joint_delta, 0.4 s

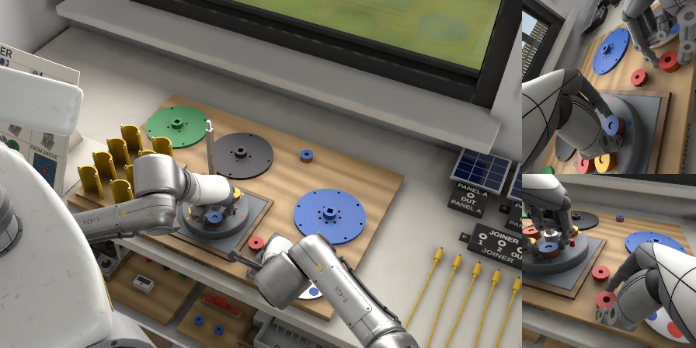R joints 53 24 -79 92 -152 37 -98, 486 149 36, -18 47 -87, 91 40 3, 13, tips 15 29 134, 16 70 135, 7 47 74, -11 43 66. L joints -6 28 -26 128 -1 -75 14, 478 281 70, 10 24 -96, -96 29 -3, 16, tips 15 -28 134, 17 -70 135, 7 -49 67, -11 -47 60. Torso joints 826. Camera 39 -471 1086, 42 56 -72, 80 -60 0

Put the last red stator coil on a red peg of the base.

R500500500500500500500487t502523492i503478493m500501495r500501496 L500500500500500500500501t500501500i500499500m500500500r500500500
